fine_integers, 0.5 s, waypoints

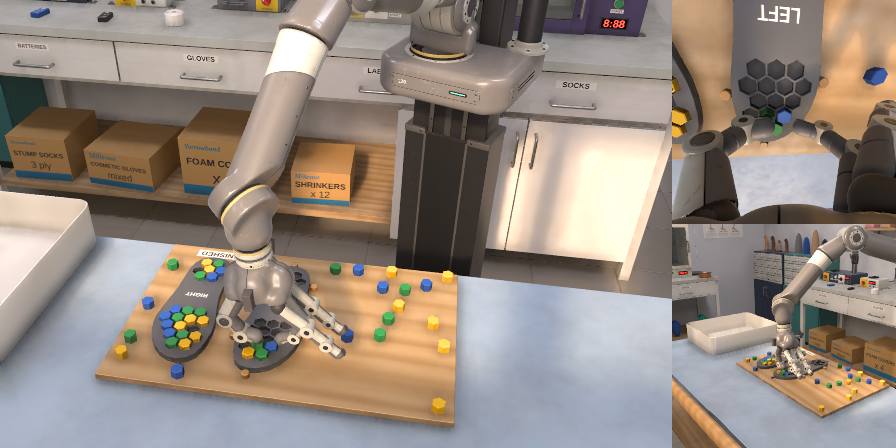R 717 9 49, -4 9 -100, -37 92 10, 21, tips 0 -23 158, 30 119 162, 0 21 160, -30 124 157. Base. Camera 1385 535 862, -71 -42 -56, -52 86 1
71676,871,4904,5884,-30634,-1510,2116,0,-2347,15756,3034,11921,16180,0,2099,16046,-3034,12447,15713,0,0,0

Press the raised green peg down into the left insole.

71641,696,2815,5881,-30629,-1537,2226,0,-2453,15947,3034,12492,15728,0,2072,16039,-3034,12444,15736,9,0,-1
